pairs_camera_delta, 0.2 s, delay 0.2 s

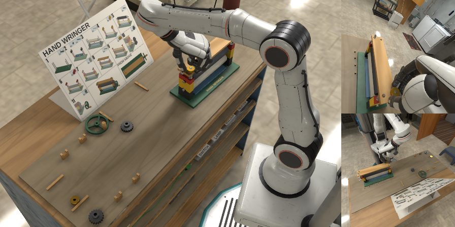R 70 -165 1389, -1 63 78, 99 -12 11, 23, tips 25 44 177, 34 89 178, 9 88 178, -14 61 80, -31 60 72. Camera 1172, 1 -63 -78

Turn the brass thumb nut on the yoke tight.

position x=+1 y=-2 z=-4 rotation rx=+0.2 ry=-22.1 rz=-27.6 grip=+7 thumb thumb_x=-1 thumb_y=-3 thumb_z=+0 index index_x=+0 index_y=+3 index_z=+0 middle middle_x=+0 middle_y=+4 middle_z=+0 ring ring_x=+0 ring_y=+0 ring_z=+0 little little_x=+1 little_y=+0 little_z=+0
